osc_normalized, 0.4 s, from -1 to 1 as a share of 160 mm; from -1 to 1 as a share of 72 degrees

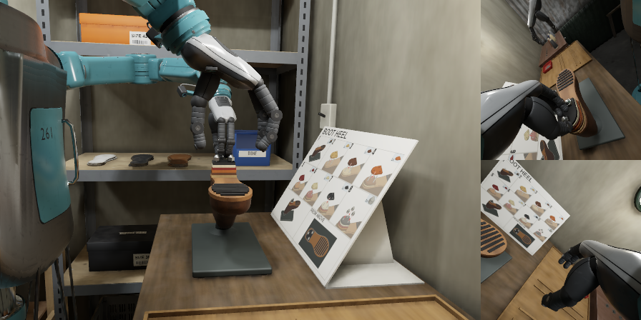R 412 -230 269, 0 0 -100, 100 -10 0, 69, tips 15 5 124, 21 89 126, 4 89 125. L 466 132 205, 0 1 -100, -18 98 1, 19, tips 15 -28 124, 24 -62 125, 7 -62 124. Base. Camera 308 -702 314, 24 96 -15, 97 -24 2

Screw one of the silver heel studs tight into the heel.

[0.000, 0.000, 0.000, 0.000, 0.000, 0.000, -0.44, 0.000, 0.000, 0.000, 0.000, 0.000, 0.000, 0.000, 0.000, 0.000, 0.001, 0.006, -0.001, 0.001, 0.001, 0.449, 0.58, -0.002, -0.014, 0.001, 0.000, 0.000, 0.000, 0.000, -0.011, -0.001, 0.002, 0.000, 0.000]
